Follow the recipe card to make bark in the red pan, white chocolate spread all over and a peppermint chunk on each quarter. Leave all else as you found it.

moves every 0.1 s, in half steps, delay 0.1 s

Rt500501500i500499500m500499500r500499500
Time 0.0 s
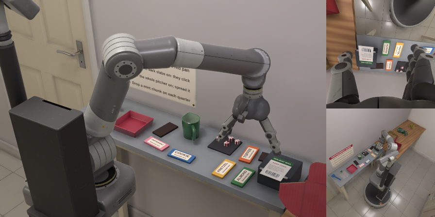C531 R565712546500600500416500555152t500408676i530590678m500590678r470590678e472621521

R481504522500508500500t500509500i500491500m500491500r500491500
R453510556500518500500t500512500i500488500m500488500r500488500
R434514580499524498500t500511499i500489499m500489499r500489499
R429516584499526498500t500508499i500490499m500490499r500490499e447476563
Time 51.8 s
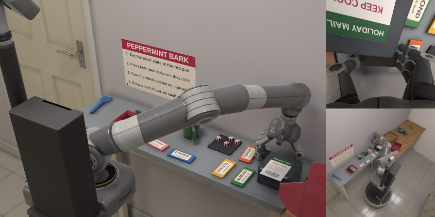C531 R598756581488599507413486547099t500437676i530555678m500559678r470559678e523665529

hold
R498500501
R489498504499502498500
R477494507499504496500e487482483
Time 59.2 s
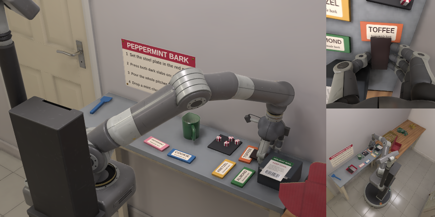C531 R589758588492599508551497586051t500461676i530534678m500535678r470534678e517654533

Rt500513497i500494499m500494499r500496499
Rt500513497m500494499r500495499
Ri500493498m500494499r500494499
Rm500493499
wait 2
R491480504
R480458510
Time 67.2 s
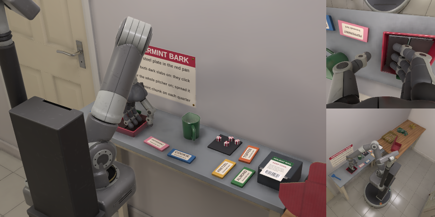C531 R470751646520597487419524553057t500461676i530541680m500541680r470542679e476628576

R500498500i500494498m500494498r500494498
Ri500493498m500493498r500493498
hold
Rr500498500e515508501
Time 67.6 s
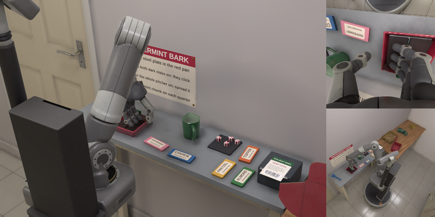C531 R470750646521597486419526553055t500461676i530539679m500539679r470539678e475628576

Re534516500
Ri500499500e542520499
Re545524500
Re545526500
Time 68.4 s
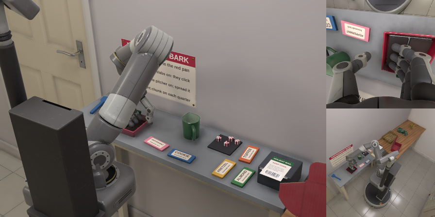C531 R470749646521597486419526553054t500461676i530538678m500538678r470538678e491637576

R502492499t500494500i500505500m500505500r500505500e536528499
R504470499502498499500t500486500i500514500m500514500r500514500e513502484
R511450496506494498500t500480500i500519500m500519500r500519500e494478462
R523446487514488497500e494466432
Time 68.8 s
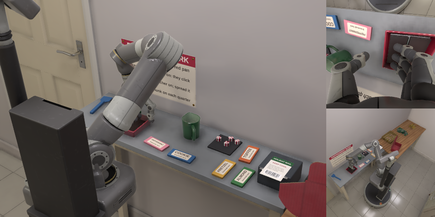C531 R471745646522597487419525552070t500453676i530546679m500546679r470546678e498641574

R536452482521482494500e502468408
R542458480524478495500e516486400
R542464480524478495500e542514401
R548470480525480497500e556536398
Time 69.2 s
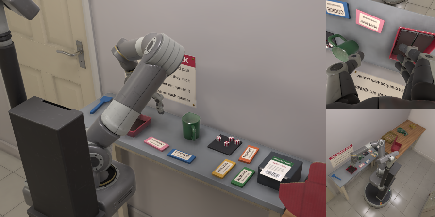C531 R479734643526596507412520544093t500441676i530557678m500557679r470557678e499636556

R552478478525478499500e550542389
R555486477525478499500e540546385
R559492476527478498500e532556381
R563498474526478501500e530570380
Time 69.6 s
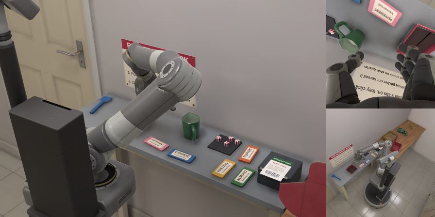C531 R491730638523593530406514532094t500440676i530557678m500557679r470557678e509645531

R563500474526478501500e526582381
R563502474526480501500
R564502476527480503500
R563502474527478505500
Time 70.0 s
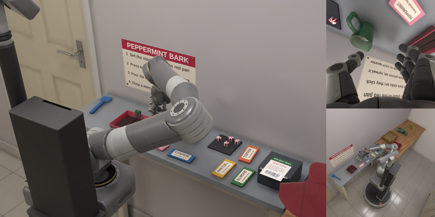C531 R504729633516584551402507518094t500440676i530557678m500557678r470557678e515662504

R563502474526478505500e498620409
R558504478523482504500e499620434
R549504484518484504500e498604454
R534502487514488503500
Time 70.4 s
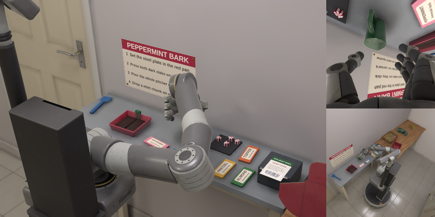C531 R517730628503573568400502503094t500440676i530557678m500557679r470557678e515688485

R521502492510494503500
R509500496
R504500499500500500500
hold
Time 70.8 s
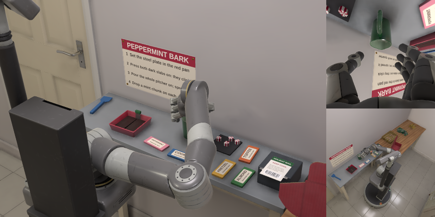C531 R521730627499569572400500498094t500440676i530557678m500557679r470557678e513699480

hold
R499532509t500504500i500497500m500497500r500497500
R498562518t500506500i500498500m500498500r500498500
R500574522t500503500i500498500m500498500r500497500e514528514
R500570517t500506500i500497500m500497500r500497500e512534510
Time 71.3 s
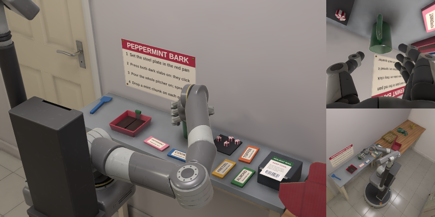C531 R522737629499569572400500498090t500443676i530556678m500556678r470556678e515701481

R499554513t500512500i500493500m500493500r500493500
R497538510t500499500i500499500m500499500r500499500
R500520504t500496500r500501500
hold
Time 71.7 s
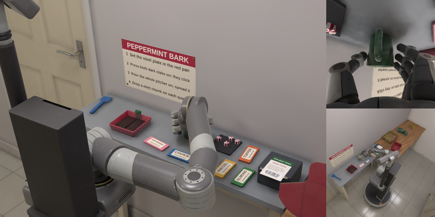C531 R521749632499569572400500498078t500450676i530551678m500551679r470551678e517707484

hold
Rt500505500i500496500m500496500r500496500
Rt500512500i500488500m500488500r500488500
Rt500512500
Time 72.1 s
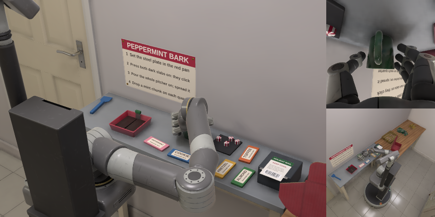C531 R522750632499569572400500498081t500447676i530551678m500552679r470551678e517707484

Rt500511500i500489500m500489500r500489500
Rt500506499i500498499m500497499r500498499
Rt500516497i500495499m500491499r500495499
Rt500526494i500491498m500486497r500490498
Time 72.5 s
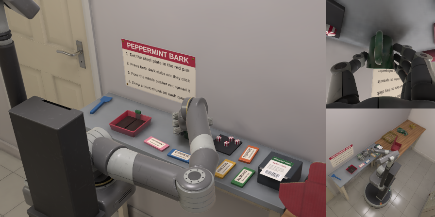C531 R522750632499569572400500498068t500454676i530541678m500546679r470542678e517707484

Rt500526494i500490498m500484497r500489498
Rt500528493i500486497m500480496r500484497
Rt500527493
Ri500487498r500485498
Rt500526494
hold
R497494499
R496472500
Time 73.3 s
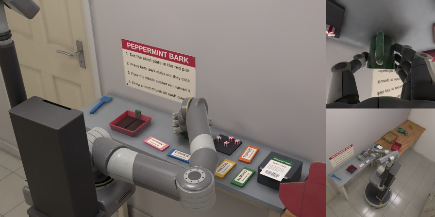C531 R521750632499570572400500498066t500456676i530540678m500546678r470541678e517707484

R493450503500496500500t500525494i500489498m500481497r500487498
R486450507493486498500e512468521
R478462510487476499500e521466539
R471468515484470497500m500482497
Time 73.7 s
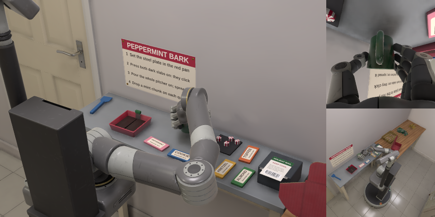C531 R519741633494572569400501491066t500456676i530540678m500546678r470541678e518702486

R468470516483470496500
R466476517483470494500
R464480518485468493500
R462482518485468493500
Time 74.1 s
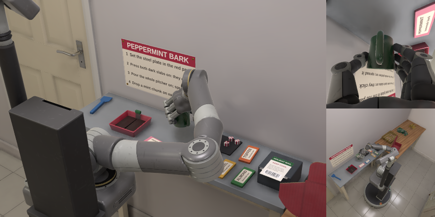C531 R511736636482581556405502468066t500456676i530540678m500546678r470541678e523691498

R461486517486470492500
R460492519486470492500e512466562
R460496519486470490500e512468566
R458496520487470488500
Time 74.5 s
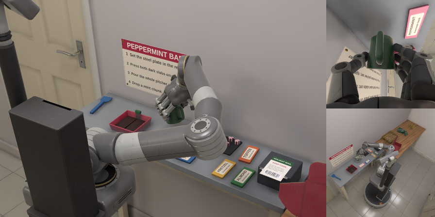C531 R503733640475588542416502446066t500456676i530540678m500546678r470541678e527683511

R458496518487470488500
R457498516489470487500
R458498518489470487500
R458496518491470486500
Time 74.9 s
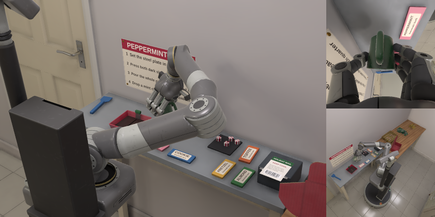C531 R493734644476593527432504427066t500456676i530540678m500546678r470541678e527674526

R456496521491470486500e490472566
R458498518493470486500
R458498518493470486500
R455496517494470483500
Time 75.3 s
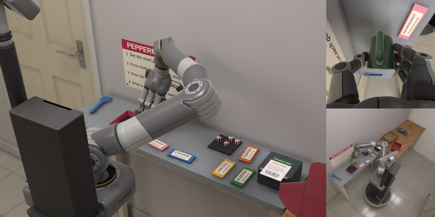C531 R484734648481597516451504413066t500456676i530540678m500546678r470541678e525667541

R457496516496472482500
R465498515497476486500
R474498512496482491500
R485498506498490494500
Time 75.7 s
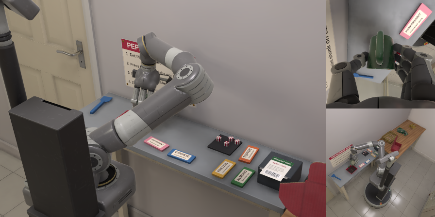C531 R475733651490599509470505405066t500456676i530540678m500546678r470541678e520660553

R492498501501496497500
hold
R502498499500500500500
hold
